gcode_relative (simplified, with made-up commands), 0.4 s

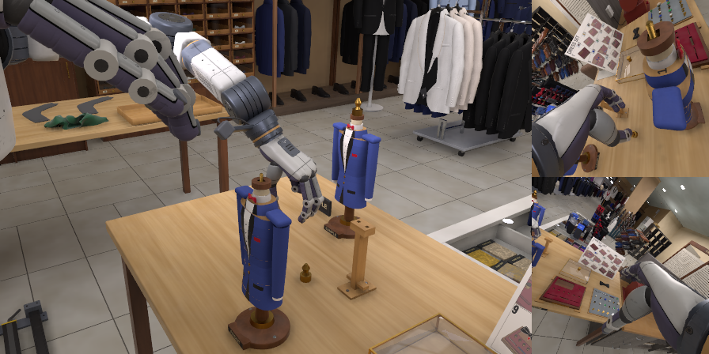R 449 -431 1367, 32 11 -94, 89 32 34, 96, tips 15 -12 123, 21 106 124, 4 106 125, -13 107 122, -28 104 102. L 605 105 1048, 0 0 -100, -87 49 0, 42, tips 15 -17 124, 23 -74 125, 6 -74 125, -10 -40 66, -21 -39 60. Camera 551 -670 1458, 1 92 -40, 100 -1 0

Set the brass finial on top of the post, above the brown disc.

T2 G91 G1 X21.5 Y35.1 Z-75.7 A0.0 B0.0 C0.0 S35.4
T2 M100 (thumb) 0.2 -2.2 0.0
T2 M100 (index) 0.2 0.3 0.0
T2 M100 (middle) 0.3 -0.6 0.0
T2 M100 (little) 0.7 -0.1 0.0
